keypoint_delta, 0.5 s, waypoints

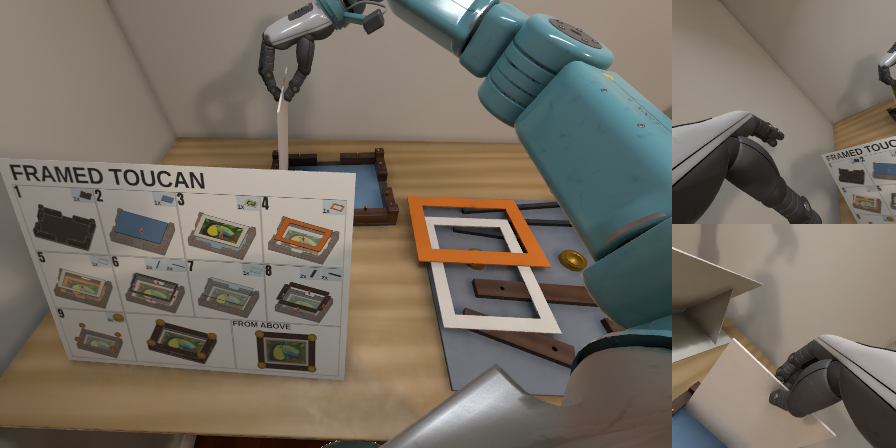R -93 217 497, -24 97 -5, -96 -24 -12, 1, tips 15 39 124, 23 56 124, 6 54 125. L -297 -24 77, -15 95 27, 44 31 -84, 96, tips 15 12 123, 21 -106 124, 4 -106 125. Base. Head -28 49. Camera 458, 0 75 66, 100 0 0

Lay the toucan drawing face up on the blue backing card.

R578527501521507505458486500t500481500i500520501m500520500 L500500500 B500500500
